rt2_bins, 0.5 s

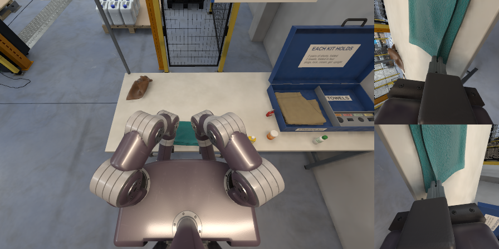R 359 -120 821, 74 0 -68, 68 0 74, 2. L 368 125 821, 75 0 -66, -66 0 -75, 3. Base. Head 0 62. Camera 7 0 1754, 47 0 -88, 0 -100 0

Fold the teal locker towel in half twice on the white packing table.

0 133 128 140 128 132 128 255 133 128 139 128 130 128 255 128 128 128 128 128
